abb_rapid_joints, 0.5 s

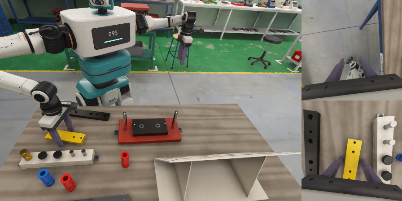R joints 65 93 -88 136 -106 73 4, 268 -361 15, 0 0 -100, 66 -75 0, 76. L joints 129 102 -109 131 -83 110 -95, 270 420 177, 0 0 -100, 81 -59 0, 60. Torso joints 391. Base. Camera 826 -398 643, -53 54 -66, 67 74 7
T_ROB_R: MoveAbsJ [65.2,93.1,-87.9,136.0,-105.8,73.3,4.2], vmax, fine, tool0;
T_ROB_R: g_MoveTo 76.5;
T_ROB_L: MoveAbsJ [129.4,102.1,-109.0,130.5,-82.9,109.8,-95.2], vmax, fine, tool0;
T_ROB_L: g_MoveTo 60.1;
Set_torso [391.0];
Set_base [0.0,0.0,0.0];

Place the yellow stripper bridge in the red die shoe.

T_ROB_R: g_MoveTo 39.5;
Set_base [-0.2,-0.1,0.0];
